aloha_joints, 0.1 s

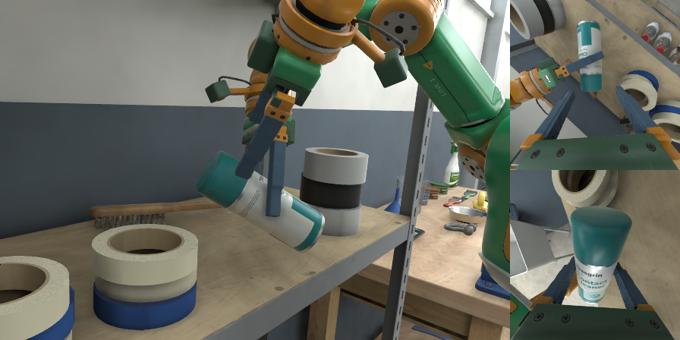R joints 138 -9 132 87 53 87 -71, 378 -222 85, 4 38 -93, 32 -88 -35, 65. L joints 136 1 -113 69 -30 49 -132, 403 -146 190, 23 -63 -74, 20 78 -60, 80. Torso joints 931. Camera 453 325 245, -11 -98 -19, -99 10 7
[2.369, 0.013, -1.975, 1.208, -0.531, 0.855, -2.303, 1.00, 2.413, -0.160, 2.302, 1.516, 0.931, 1.523, -1.236, 0.81, 0.931]

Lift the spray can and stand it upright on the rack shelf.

[2.369, 0.014, -1.975, 1.210, -0.531, 0.854, -2.302, 1.00, 2.457, -0.147, 2.330, 1.556, 0.920, 1.504, -1.404, 0.69, 0.931]
